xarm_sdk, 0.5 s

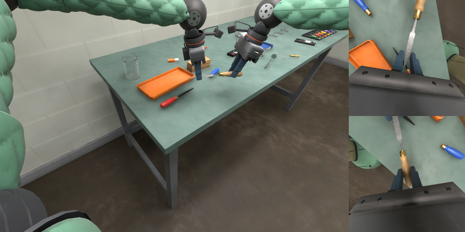R 744 -26 955, -10 29 -95, 94 34 0, 20. L 700 101 946, 7 -19 -98, -94 -33 -1, 18. Camera 141 24 1271, 68 21 -70, 30 -95 0
right.set_servo_cartesian([744.3, -25.6, 954.9, -179.9, -17.7, 109.7])
right.set_gripper_position(158)
left.set_servo_cartesian([699.9, 101.0, 946.3, -179.6, -11.6, -70.8])
left.set_gripper_position(138)

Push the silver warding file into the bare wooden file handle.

right.set_servo_cartesian([744.3, -24.4, 954.7, -179.8, -17.7, 109.7])
right.set_gripper_position(0)
left.set_servo_cartesian([692.3, 123.9, 933.8, -180.0, -22.0, -71.1])
left.set_gripper_position(0)
